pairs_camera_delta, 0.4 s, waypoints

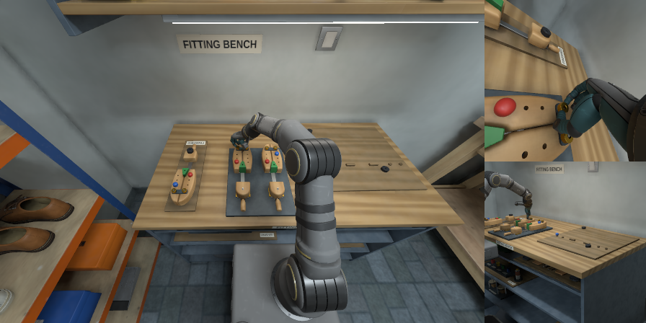R -20 -62 796, 0 65 76, -75 -50 44, 7, tips 14 24 90, 15 51 91, 6 37 60. Base. Head 0 49. Camera 623, 0 -65 -76

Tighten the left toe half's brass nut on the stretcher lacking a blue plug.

position x=+1 y=+2 z=+0 rotation rx=-0.3 ry=+31.6 rz=+36.9 grip=-7 thumb thumb_x=+1 thumb_y=+4 thumb_z=-1 index index_x=+1 index_y=-5 index_z=-2 middle middle_x=+0 middle_y=+0 middle_z=-5 | base forward=+0 left=+0 turn_left=+0.0
